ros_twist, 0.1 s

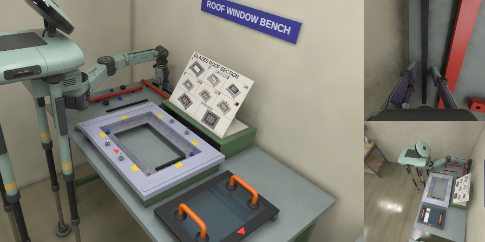R 898 206 24, 13 1 -99, -99 -7 -13, 32. Base. Camera -259 -1284 953, 57 63 -53, 77 -63 8

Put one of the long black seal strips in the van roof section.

twist: {linear: {x: 0.001, y: 0.000, z: -0.005}, angular: {x: 0.00, y: 0.00, z: 0.00}}
gripper: {position: 0.006}
cmd_vel: {linear: {x: 0.000, y: 0.000}, angular: {z: 0.00}}
